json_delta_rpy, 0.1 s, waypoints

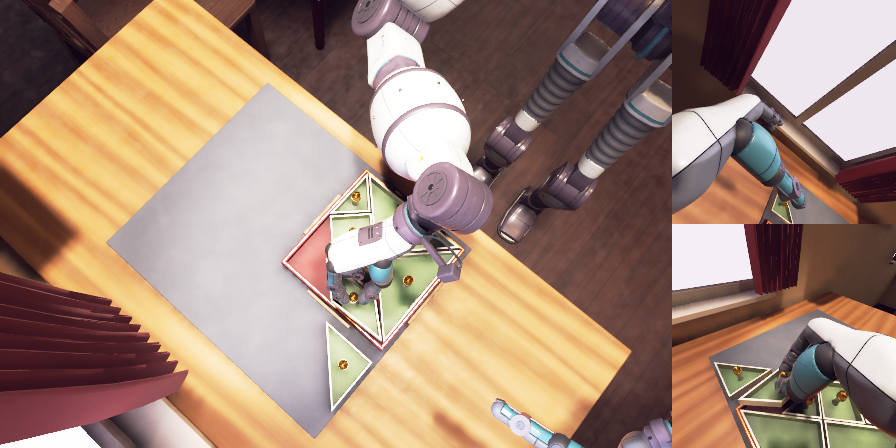R 707 -142 102, 38 25 -89, 55 -83 0, 3, tips 21 41 153, 24 72 155, 9 56 78. L 785 125 313, 37 -83 -42, -82 -50 26, 119, tips 21 14 152, 30 -130 154, 6 -130 154. Camera 809 -103 977, -19 -15 -97, -64 77 1

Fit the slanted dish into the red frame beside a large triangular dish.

{"right": {"position": {"x": -1.3, "y": 1.5, "z": -8.0}, "rotation": {"roll": -0.7, "pitch": -0.7, "yaw": -3.0}, "grip": 0.00, "thumb": {"thumb_x": 1.3, "thumb_y": 7.1, "thumb_z": -1.9}, "index": {"index_x": 1.0, "index_y": -7.5, "index_z": -2.2}, "middle": {"middle_x": 0.0, "middle_y": 0.0, "middle_z": -0.1}}, "left": {"position": {"x": -0.2, "y": -0.2, "z": 0.2}, "index": {"index_x": 0.0, "index_y": 0.1, "index_z": 0.0}, "middle": {"middle_x": 0.0, "middle_y": 0.1, "middle_z": 0.0}}}
